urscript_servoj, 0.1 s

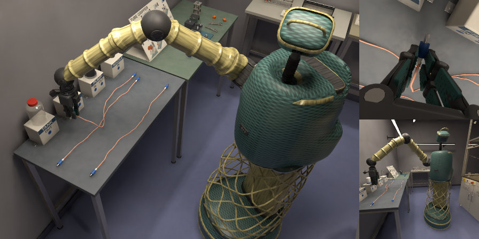R joints 129 9 -20 78 12 -49 18, 855 -496 139, 3 -3 -100, -71 -71 0, 14. Torso joints 661. Camera 932 687 1298, -34 -59 -73, -89 45 5
servoj([2.2464, 0.1521, -0.3476, 1.3647, 0.2141, -0.8545, 0.3123])
rq_move(222)
set_torso([0.661])

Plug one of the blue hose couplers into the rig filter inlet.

servoj([2.2450, 0.1840, -0.3745, 1.4301, 0.2323, -0.7961, 0.3385])
rq_move(255)
